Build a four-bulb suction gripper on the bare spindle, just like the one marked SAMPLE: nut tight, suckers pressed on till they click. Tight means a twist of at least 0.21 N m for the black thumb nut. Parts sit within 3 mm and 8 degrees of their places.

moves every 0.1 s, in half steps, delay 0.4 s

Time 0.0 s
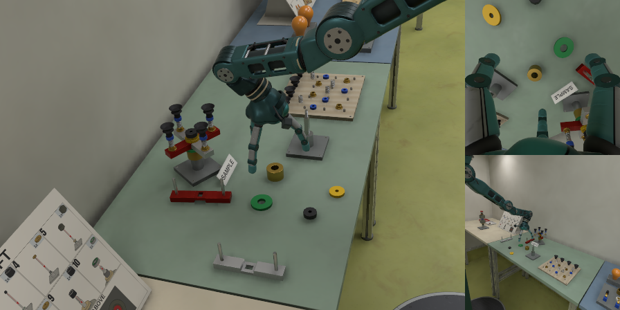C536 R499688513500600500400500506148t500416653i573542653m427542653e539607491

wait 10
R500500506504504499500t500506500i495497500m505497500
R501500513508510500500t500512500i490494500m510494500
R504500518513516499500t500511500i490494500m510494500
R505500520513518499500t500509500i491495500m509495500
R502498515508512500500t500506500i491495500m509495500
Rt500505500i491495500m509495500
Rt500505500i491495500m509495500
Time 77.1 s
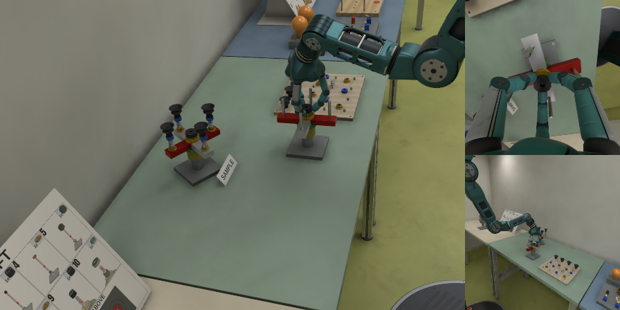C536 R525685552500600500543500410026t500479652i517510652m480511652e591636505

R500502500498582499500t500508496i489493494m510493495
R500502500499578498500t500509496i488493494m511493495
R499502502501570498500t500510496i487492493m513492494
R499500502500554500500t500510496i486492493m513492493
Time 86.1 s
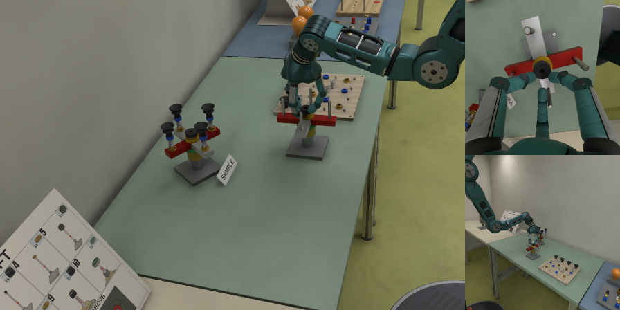C536 R522683547499600500547500412026t500478653i518510653m482510653e590636504

R477506523
R464506526m503499499
R467508516t500499500
R484508492m504498498
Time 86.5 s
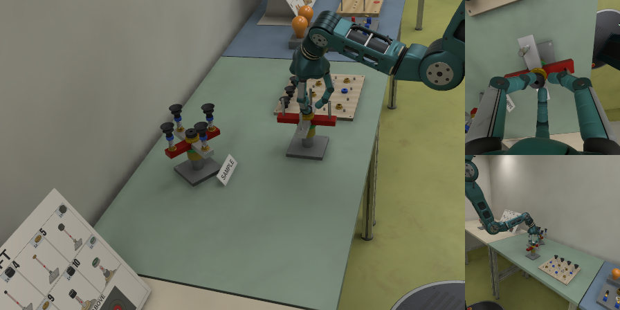C536 R528683551499600500547501412024t500480652i517510652m481511653e594637504

R496506470m503498499
R497506456m501499500
R504506462
R514508487i496498500m499501501
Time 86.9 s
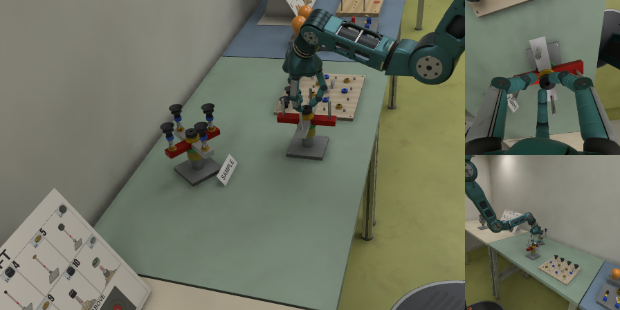C536 R523683554500600500547500412027t500480652i520511653m480512653e588635507

R528506510
R540508521t500501500i499500500
R531508523i501500500
R505508522t500501501
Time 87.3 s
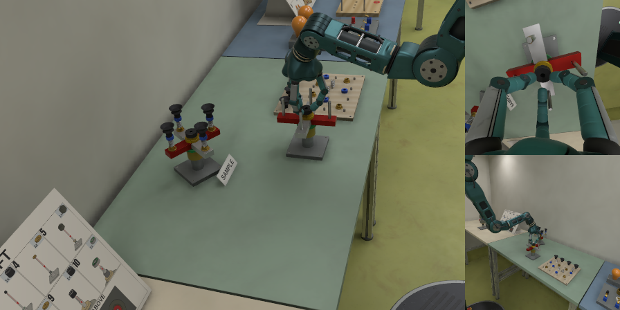C536 R523683548500600500547500412026t500478652i519511652m482510652e590636504

R477506523
R464506526m503498499
R467506516
R484508492m505497499
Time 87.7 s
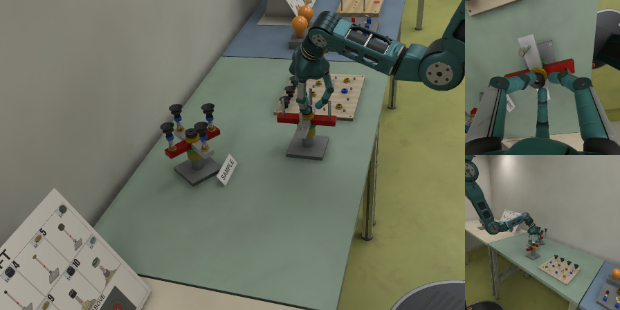C536 R528683551499600500547501412026t500479652i518510652m481511653e594638504

R496504470m504498499
R498504454i496498499
R504506462i495497499m499500500
R516506488i495497499
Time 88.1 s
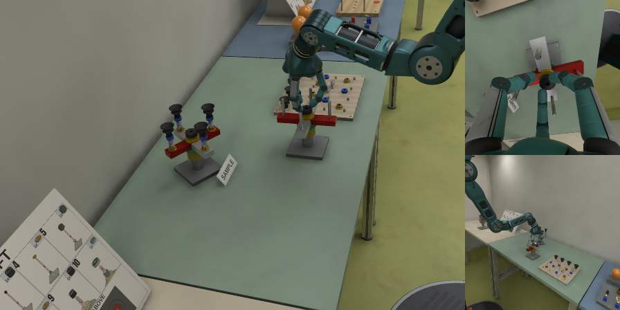C536 R523683554500600500547500412028t500479653i520512653m480512653e588635507

R528506510t500502499
R540508521i500500501
R531508523i501501500
R505508522t500501499i501501500
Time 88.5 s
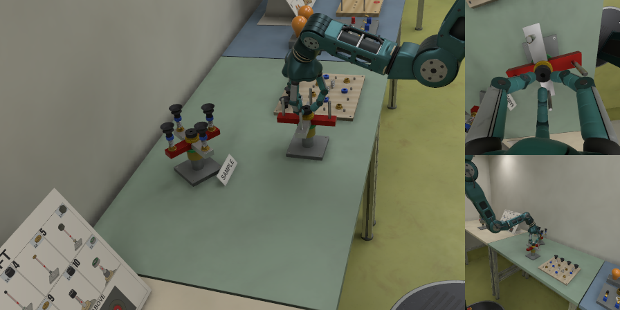C536 R523683548500600501547501412027t500477653i520511653m483510652e590636504

R478506521
R462506525t500499500
R467506516t500499501m504497499
R484508492m504498500
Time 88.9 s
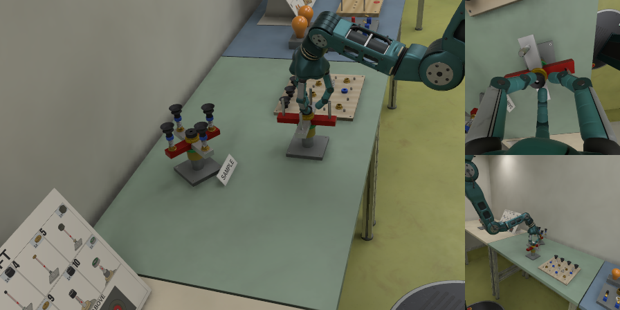C536 R528683551499600500547501412025t500480652i518510653m481511653e594637504

R496506470
R498506454m501500500
R504506462i495497499m499500500
R516508488
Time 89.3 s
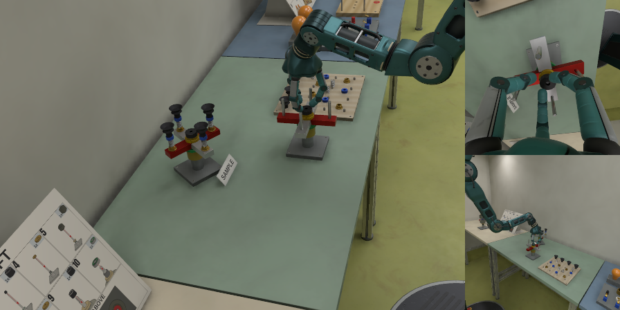C536 R523683554500600500547500412028t500479652i520512653m481511652e588635507

R528506510
R540506521i500500501
R531508523t500502500
R505508522
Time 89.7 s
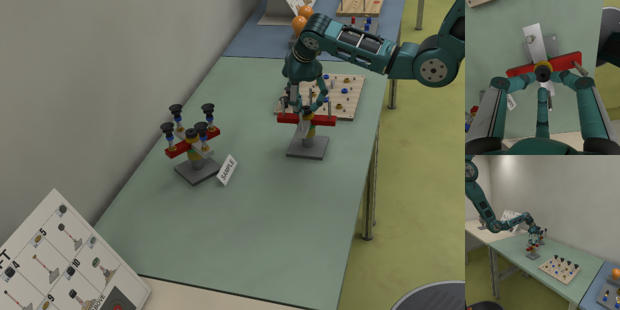C536 R523683548500600500547500412027t500478653i519511652m483510652e590636504

R477506523
R462506525
R467508516t500499500
R484508492m504498500
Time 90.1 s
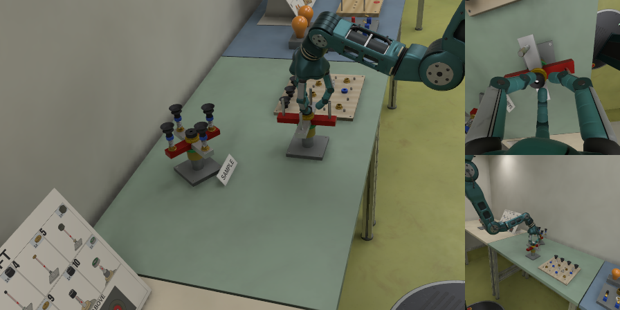C536 R528683551499600500547501412026t500479652i518510653m481511653e594638504

R496506468i498499499
R498506454m501500500
R495506457i495497498
R492508475m499501500
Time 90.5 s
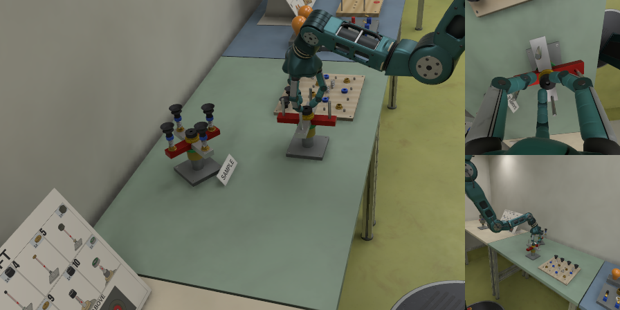C536 R523683554500600500547500412028t500479653i520512653m480511652e588635507

hold
R501502502i499500500
hold
Rt500501500
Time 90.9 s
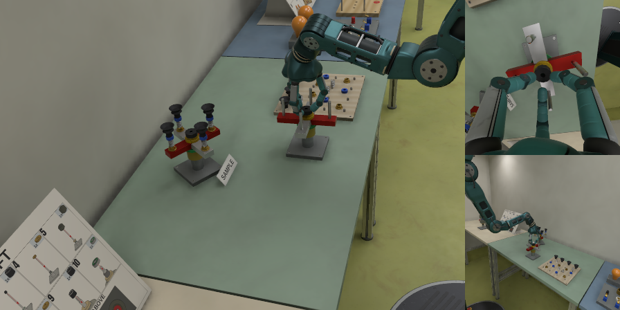C536 R523683548500600500547500412026t500478653i520511653m482510653e589636504

R509502506i500500501
R521502514i501500501
R536502522
R546504529i502501501
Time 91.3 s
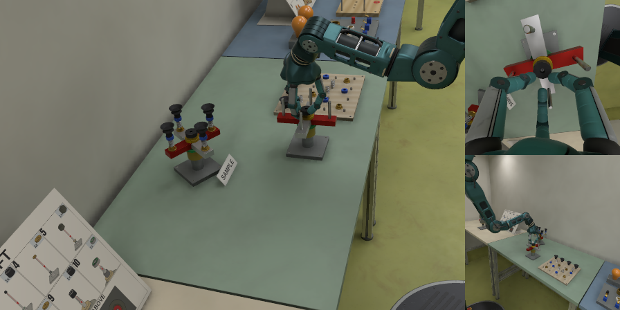C536 R522684547500600500547500412026t500478653i518510652m482511653e590636504

R535508524t500502499
R503508521
R473506522
R460504527m503498499
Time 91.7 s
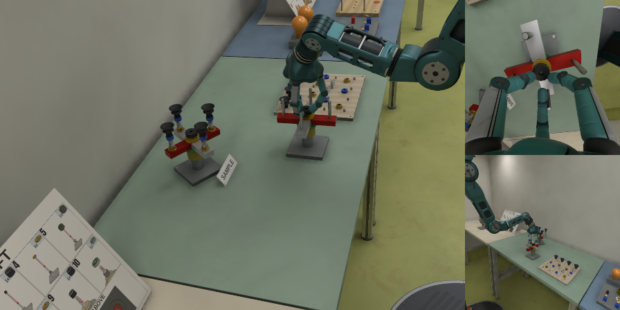C536 R524683549499600501547501412026t500478653i517510652m481511653e592637504

R467506516t500499501m505497499
R484506492m505497499
R496504470
R500504454i496497499
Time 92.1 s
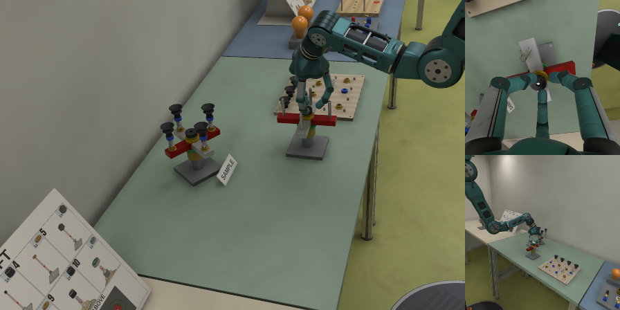C536 R527683552499600499547500412028t500480652i518510653m478513653e591636506

R503506464i494497498m499500500
R514506487i494497498
R528504510
R540506519t500503499i499499500
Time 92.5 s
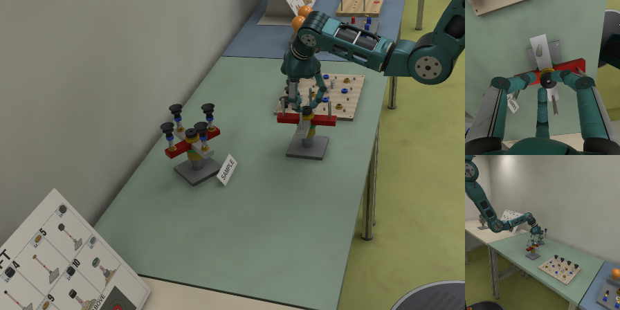C536 R523683553500600500547500412028t500479653i523513654m483510652e588635506

R531508523i501501500
R505508522t500502499
R477506523
R462506527i501501501
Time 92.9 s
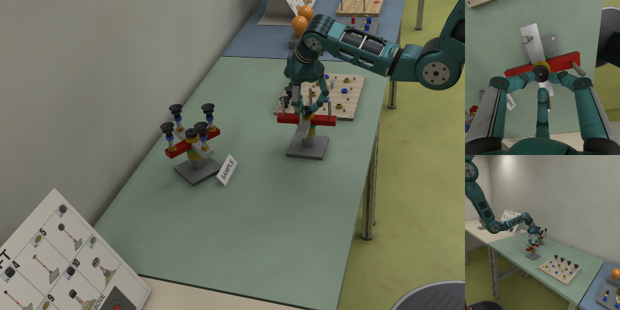C536 R525683549499600501547501412025t500477653i517510652m482510652e592637504

R464508517t500499501
R481508493m504498500
R496506468
R498506454i496498499m501500500
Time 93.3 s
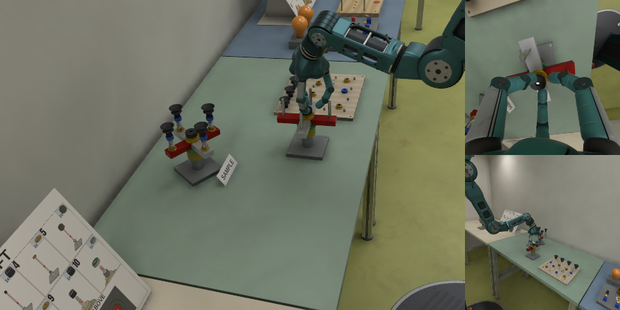C536 R527683552499600499547500412027t500480652i518510652m479512653e591636506

R504508460
R515510483i496498500m499501500
R527506509
R540506521t500502499i499500500
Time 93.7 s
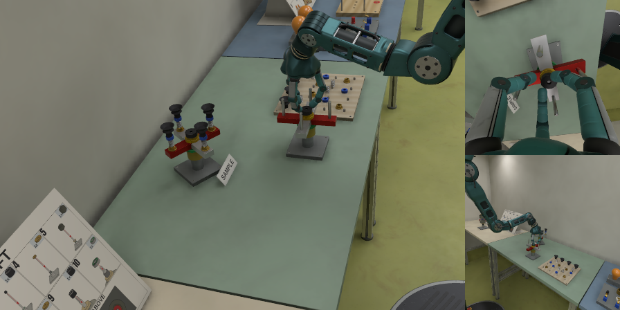C536 R523683553500600501547500412027t500479653i522512653m482510652e588635506

R533508523i501501500
R505508522t500501500
R478506521
R464504526
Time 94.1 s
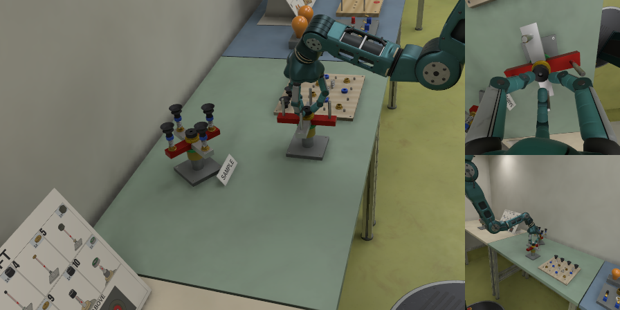C536 R524683549499600501547501412026t500478653i517510653m482511652e592637504

R462506517m504498500
R479508492
R493504471t500499500
R499506456i496498499
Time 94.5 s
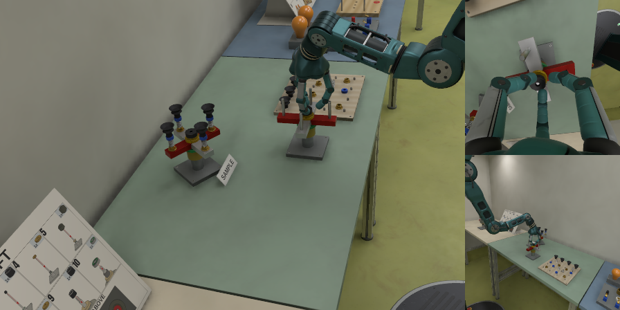C536 R527683552500600499547500412027t500480652i518511653m479512653e592636505

R497506456i495497499m499500500
R495508472
Rt500501500i497498500
Ri499499500
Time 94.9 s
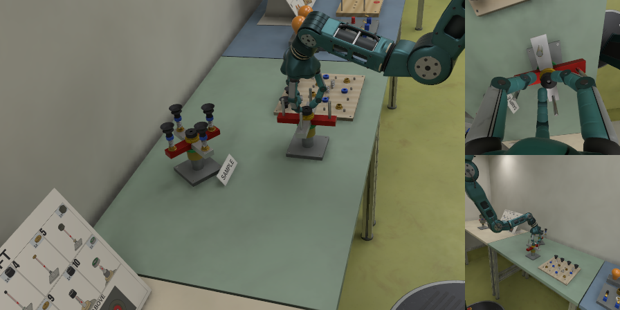C536 R523683553501600501547500412028t500479652i522513653m482510653e588635506

Ri500500501
R506498508t500495500i505503500m496503500
R509492515t500494500i506504500
R511492520t500494500i507504500
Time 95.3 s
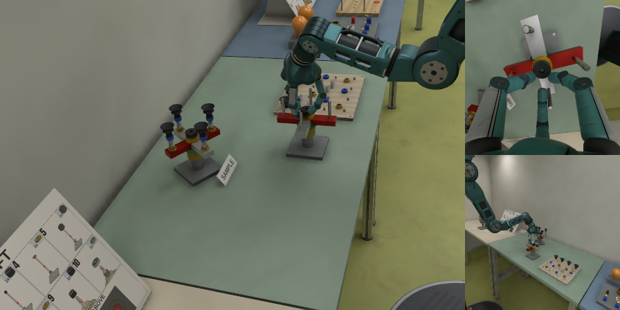C536 R522684547500600500547500412026t500478653i518510652m482511653e590636504

R511498522t500497500i504502500
R509504519500488500500t500501500i501500500
R506508510500466500500
R502510501500456500500i499499500
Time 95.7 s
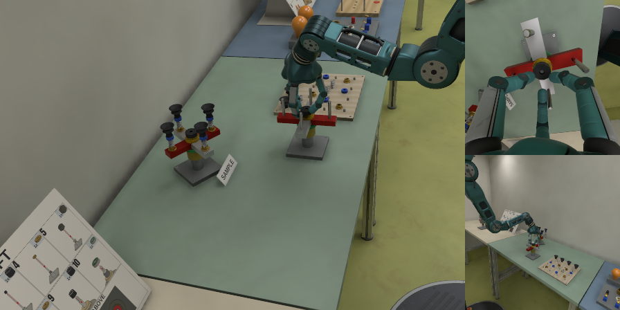C536 R523683548500600500547500412032t500475653i521512652m479512653e590636504

R500514500500462500500
R500512500500474500500
hold
hold
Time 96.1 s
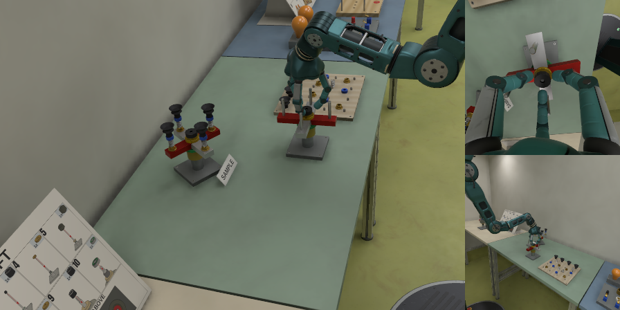C536 R525684551500600500556500417037t500473653i524514652m477513653e592637505

R500500500499500502500
R500500500
hold
Rt500505500i496498500m505497500
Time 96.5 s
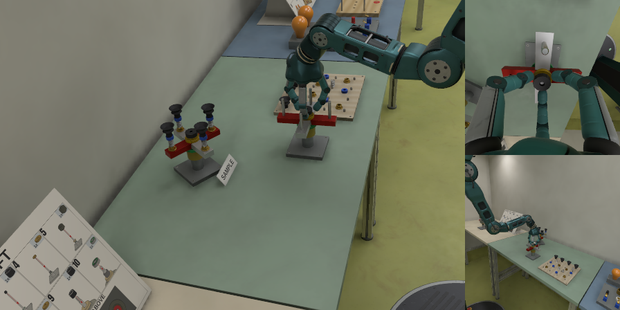C536 R525686551501600500572499430036t500474653i523513652m477513653e593637505

hold
Rt500505500i496498500m505497500
Rt500500499i496498500m501499499
Rt500506498i494497498m508496497
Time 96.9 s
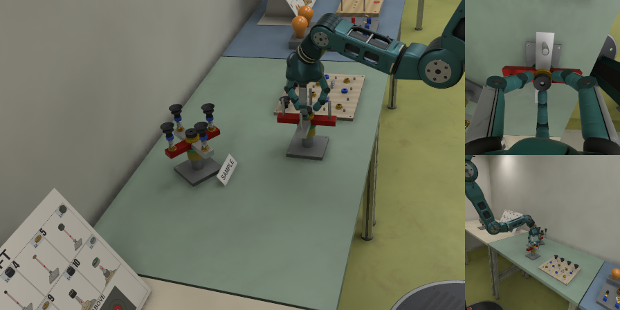C536 R525686551500600500572500431036t500474653i523513652m477513653e594637505

Rt500515493i484491491m519489490
Rt500519492i480488488m523487487
Rt500519491i479488487m523487486
Rt500520490i477487486m525485484
R500500500500504500500t500522489i474485484m528484482
R500498500500510500500t500523488i473484483m529483481
